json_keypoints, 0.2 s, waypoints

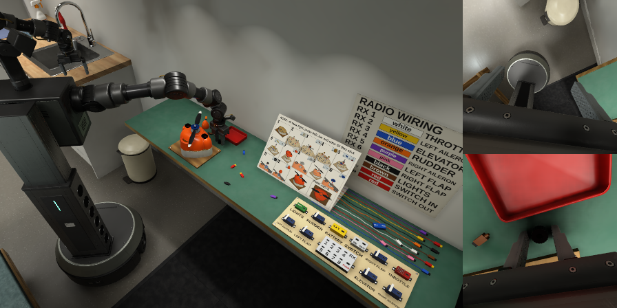R 127 -828 13, 0 0 -100, -78 -62 1, 38. L 484 -41 289, 0 0 -100, 0 -100 0, 110. Base. Camera -1130 -758 1113, 72 -8 -69, -10 -99 0
{"right": {"points": [127.9, -827.3, 133.1, 150.2, -809.8, 12.9, 104.7, -845.7, 13.2]}, "left": {"points": [483.9, -41.0, 408.7, 483.8, -105.9, 288.6, 483.8, 24.1, 288.7]}, "base": [0.0, 0.0, 0.000]}

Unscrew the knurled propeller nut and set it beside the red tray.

{"right": {"points": [128.0, -827.4, 133.8, 150.3, -809.9, 13.7, 105.0, -845.9, 14.0]}, "left": {"points": [483.9, -40.9, 408.8, 483.9, -105.9, 288.8, 483.9, 24.1, 288.8]}, "base": [0.0, 0.0, -0.001]}
